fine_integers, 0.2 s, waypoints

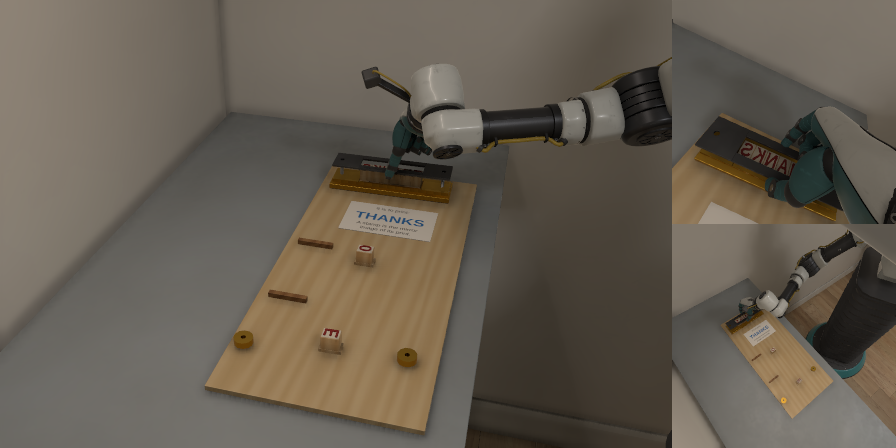R 376 -641 59, 27 -15 -95, -49 -87 0, 27, tips 15 18 124, 15 75 125, 6 45 63, -10 43 56, -22 42 51. Base. Camera 785 439 654, -23 -81 -53, -96 27 1
37637,-64074,5852,29284,-7584,4611,2727,1513,1757,12446,1503,7495,12538,615,4472,6281,-965,4280,5609,-2179,4170,5097,0,0,0

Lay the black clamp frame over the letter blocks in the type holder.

37741,-64103,5666,29248,-7716,4601,1204,1613,3759,12045,1703,5548,12139,616,4452,6304,-1016,4237,5626,-2142,4160,5116,-1,1,1
